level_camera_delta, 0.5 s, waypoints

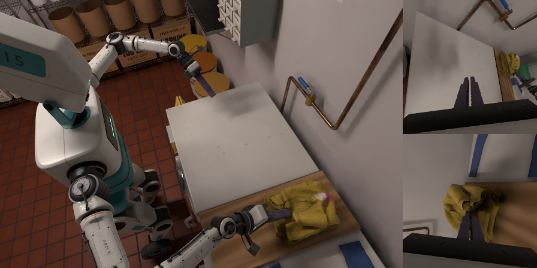R 194 861 243, 83 50 26, -48 87 -15, 4. L -42 813 795, 55 68 -48, 26 -69 -68, 6. Base. Camera 947, -9 82 57, 99 11 0

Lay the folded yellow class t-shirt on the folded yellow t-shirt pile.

R498506499500500500515 L500500500500500501502 B500500500
